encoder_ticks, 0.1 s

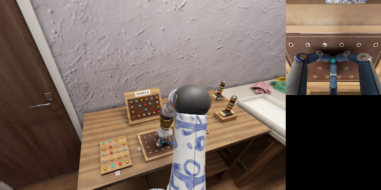R joints 27 30 7 115 -6 35 -75, 445 -152 23, -1 0 -100, 52 86 -1, 16, tips 0 -17 132, 14 8 132, -14 8 132. Torso joints 537. Base. Camera 24 123 729, 78 -26 -57, -32 -95 0
2352,2394,2123,3358,1975,2447,1199,16,0,-17,132,14,8,132,-14,8,132,537,0,0,2048

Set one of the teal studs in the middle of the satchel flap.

2354,2382,2125,3356,1977,2462,1197,11,0,-13,133,11,6,133,-12,7,133,537,0,0,2048
